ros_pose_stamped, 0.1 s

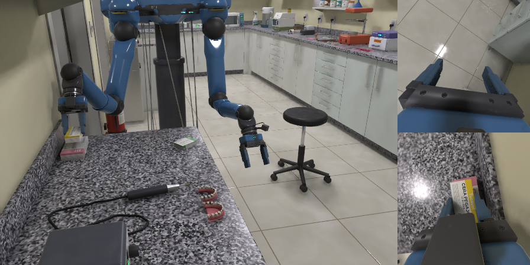R 599 -419 959, 57 0 -82, 0 -100 0, 48. L 577 284 734, 57 8 -82, 33 -93 14, 94. Camera 1763 -172 1385, -91 16 -37, 18 98 -3
right_pose: {position: {x: 0.5988, y: -0.4192, z: 0.9588}, orientation: {x: 0.955, y: -0.001, z: 0.297, w: 0.002}}
right_gripper: {position: 0.0481}
left_pose: {position: {x: 0.5769, y: 0.2836, z: 0.7342}, orientation: {x: 0.936, y: 0.184, z: 0.300, w: 0.016}}
left_gripper: {position: 0.0940}

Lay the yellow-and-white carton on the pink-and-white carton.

right_pose: {position: {x: 0.5989, y: -0.4200, z: 0.9563}, orientation: {x: 0.955, y: -0.001, z: 0.297, w: 0.002}}
right_gripper: {position: 0.0384}
